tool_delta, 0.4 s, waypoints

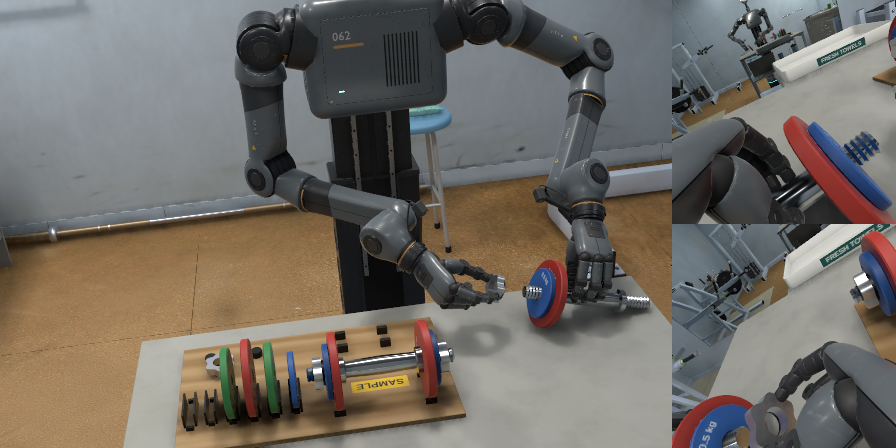R 205 844 1325, 93 36 9, -1 27 -96, 24, tips 15 18 123, 26 72 124, 6 45 64, -14 42 57. L 372 875 1344, -24 95 -20, -13 17 98, 23, tips 16 -27 123, 25 -66 125, 6 -68 124, -14 -66 121. Base. Camera 1775, -4 46 89, 100 9 0

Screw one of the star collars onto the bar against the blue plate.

R505499534503511505484t506530492i497471490m500500499r500499500 L500501505500500500485t502483496i499510497m500504499r500503499 B500500501
